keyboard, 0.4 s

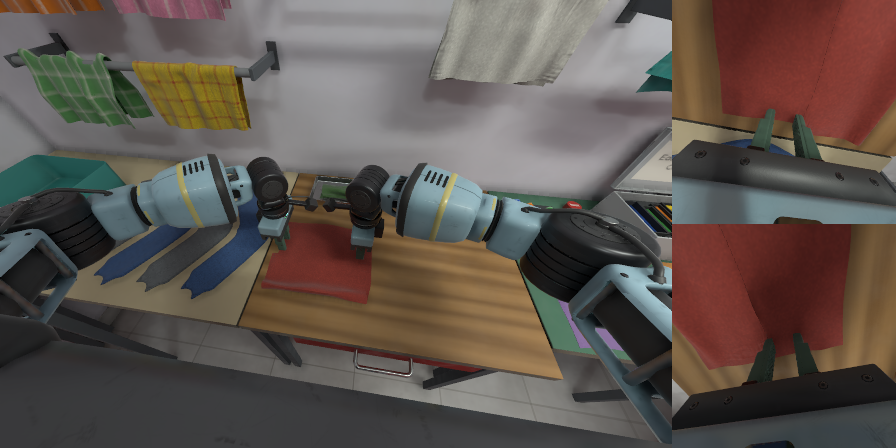R 65 501 333, 1 100 -1, 16 1 99, 26. L -142 503 363, -1 100 -1, -15 -1 -99, 26. Base. Head 8 50. Camera 1308, 0 77 64, 100 0 0

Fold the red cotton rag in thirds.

R> d5 r13 w30 L> d4 r13 w29
